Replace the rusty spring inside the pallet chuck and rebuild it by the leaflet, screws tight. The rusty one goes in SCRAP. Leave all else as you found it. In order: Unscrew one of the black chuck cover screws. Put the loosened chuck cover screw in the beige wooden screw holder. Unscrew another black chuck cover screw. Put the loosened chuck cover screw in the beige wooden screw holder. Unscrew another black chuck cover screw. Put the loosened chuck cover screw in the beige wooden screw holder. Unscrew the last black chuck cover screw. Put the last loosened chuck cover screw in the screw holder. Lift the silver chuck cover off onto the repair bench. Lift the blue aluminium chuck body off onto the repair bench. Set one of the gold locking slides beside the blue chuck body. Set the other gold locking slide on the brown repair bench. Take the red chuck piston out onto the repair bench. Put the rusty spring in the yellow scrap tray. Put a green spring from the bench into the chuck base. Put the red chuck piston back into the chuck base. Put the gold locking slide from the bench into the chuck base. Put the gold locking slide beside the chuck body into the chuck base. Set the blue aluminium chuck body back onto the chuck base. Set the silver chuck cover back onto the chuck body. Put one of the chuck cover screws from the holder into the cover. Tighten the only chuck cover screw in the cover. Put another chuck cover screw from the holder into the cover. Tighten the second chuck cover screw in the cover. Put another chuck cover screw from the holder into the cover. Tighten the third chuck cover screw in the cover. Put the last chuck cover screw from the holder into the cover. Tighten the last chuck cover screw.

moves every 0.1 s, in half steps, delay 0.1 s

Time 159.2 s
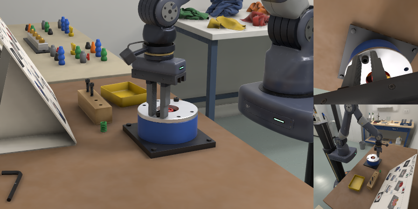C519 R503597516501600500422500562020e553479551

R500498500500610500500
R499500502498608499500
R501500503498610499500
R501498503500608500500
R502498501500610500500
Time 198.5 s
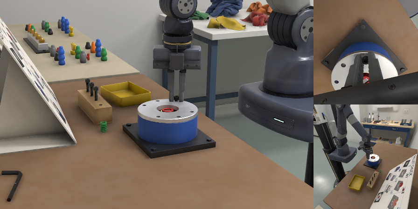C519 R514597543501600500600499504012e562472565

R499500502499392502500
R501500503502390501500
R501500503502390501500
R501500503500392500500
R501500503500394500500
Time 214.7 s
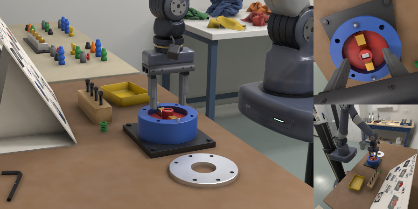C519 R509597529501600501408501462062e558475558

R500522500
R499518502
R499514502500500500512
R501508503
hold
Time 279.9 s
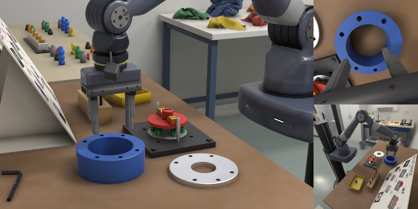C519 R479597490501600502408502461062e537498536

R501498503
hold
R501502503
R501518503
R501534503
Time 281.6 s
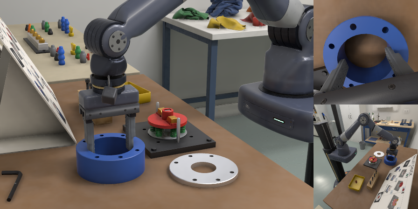C519 R479607489501600501408501461072e534502533

R499464502
R500436500
R501418503
R504418506
R508428513
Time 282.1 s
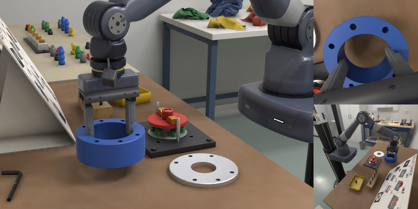C519 R479596489501600501408502461072e537498536

R518444528
R529462542
R540478555
R544488562500502500500
R545492565
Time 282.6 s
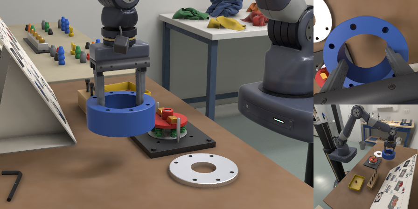C519 R485585498501600500408501461072e545487543

R546492567
R547492565
R549492566
R547492565
R547492565
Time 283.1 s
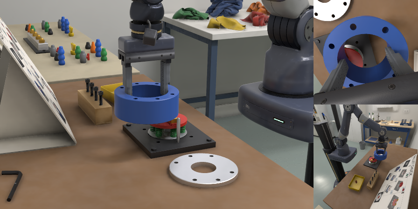C519 R497585513501600500408501462072e555477554

R544498562
R538502554
R525500532
hold
hold
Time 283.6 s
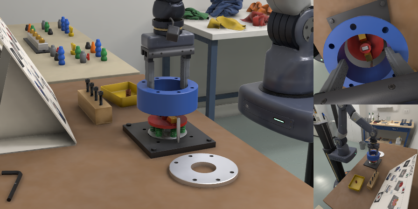C519 R508586529501600500408501462072e563472562

hold
hold
hold
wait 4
R501498503
R503504503
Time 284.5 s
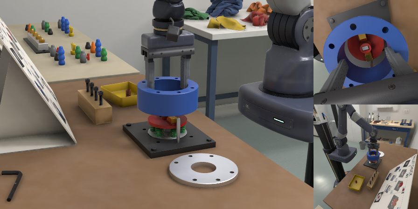C519 R509586529501600501408501462072e563472562

R503510503
R501508503
R499502502
hold
hold
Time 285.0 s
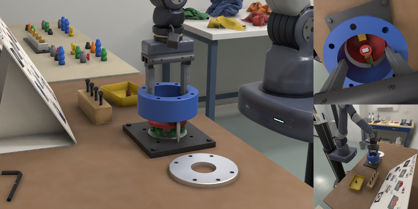C519 R509590529501600501408502462072e561473561

hold
R502508501
R502524501
R501530503
R501528503
R501530503
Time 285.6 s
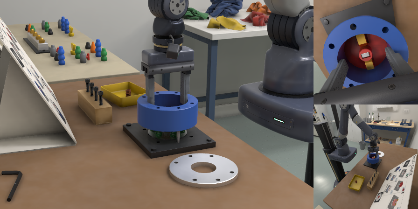C519 R509596529501600501408501462072e558475559

R501528503
R501520503
R502512501
R502502501
hold
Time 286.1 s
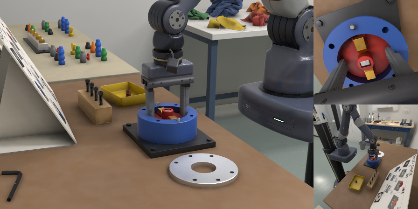C519 R509603529501600501408501462072e553478556

hold
R502502501499500502490
hold
R503500503500500500496
hold
R501500503
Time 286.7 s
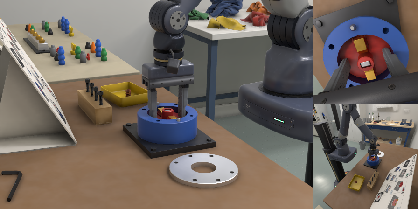C519 R509603529501600501408501462064e553478556

hold
hold
R500480500
R503460497
R515452482
R530456464500500500496
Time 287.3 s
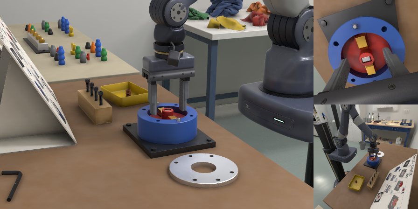C519 R509598529501600500408501462064e556476557

R544472441
R556492427500500500494
R561500420
R563500418
R561498420
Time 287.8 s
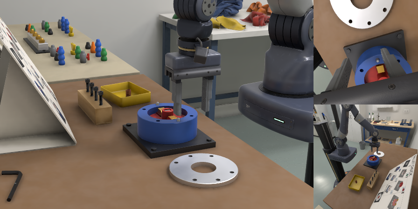C519 R523593510500600501408501462057e564474552

R560502422498500499496
R551516433
R540532446
R524560468
R508576488
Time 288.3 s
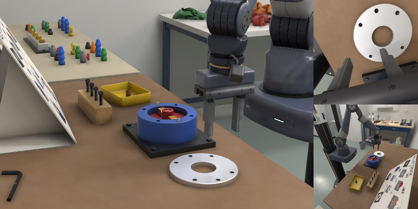C519 R535597492500600501408501462053e568477541

R503554499
hold
hold
hold
hold
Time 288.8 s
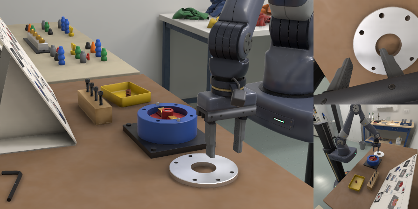C519 R537608490500600501408501462053e564482534

hold
hold
R499498504
hold
R499500502
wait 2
R501518503501498498500
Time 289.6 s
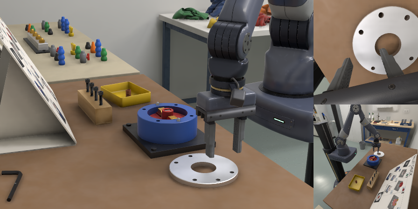C519 R536608490500600501408501462053e564482534

R502536501
R500532500
R499518502
R501510503
R501510503
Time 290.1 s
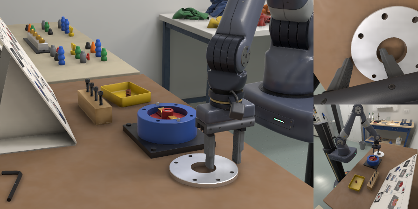C519 R537614490501600501408502461053e561486531

hold
hold
R499500502500500500460
R499500502500500500460
R501498503500500500460
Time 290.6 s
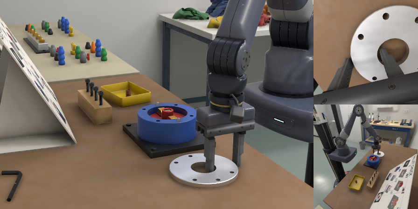C519 R537616490501600501408502461053e561486530

R501498503500500500490
R501498503500500500490
R499498502500500500490
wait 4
R501486503
R501470503
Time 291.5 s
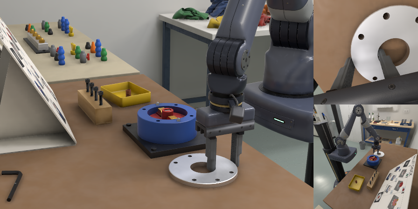C519 R537616490501600501408502461045e561486530

R500438500
R499408504
R494406517
R487426531
R475456557
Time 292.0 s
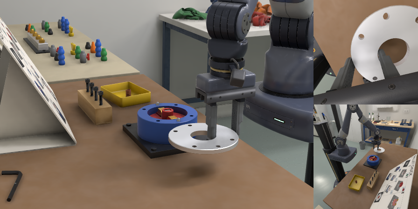C519 R536597493501600501408502461045e567478540

R465482579
R461494590
R460496594
R461498598
R461500597
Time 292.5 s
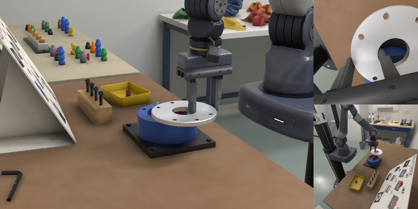C519 R527593515502600501408502461045e567473554

R461504592501502503500
R465508579
R481504548
R495500515
hold
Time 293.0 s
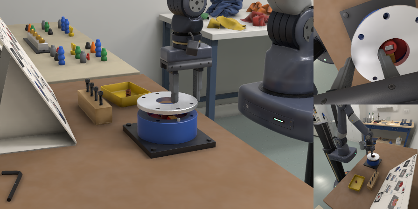C519 R519594534502600501408502462045e565471562

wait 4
R500498500499500502500
hold
hold
R503506503
R505514504497498501500
R504516501
